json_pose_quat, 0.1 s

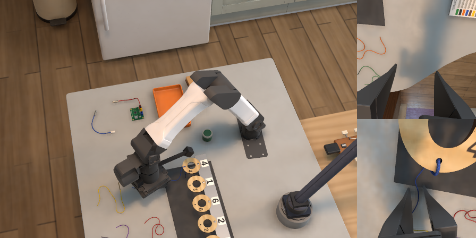R 371 -154 14, -1 0 -100, -48 88 0, 25. L 396 296 108, 0 -1 -100, 4 100 -1, 75. Camera 436 586 1438, -9 -56 -83, -99 15 0
{"right": {"position": [0.371, -0.154, 0.014], "rotation": [0.006, 0.247, -0.969, 0.000], "gripper": 0.025}, "left": {"position": [0.396, 0.296, 0.108], "rotation": [0.000, 0.020, 1.000, -0.005], "gripper": 0.075}}

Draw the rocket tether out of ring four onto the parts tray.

{"right": {"position": [0.370, -0.152, 0.014], "rotation": [0.008, 0.247, -0.969, -0.007], "gripper": 0.015}}
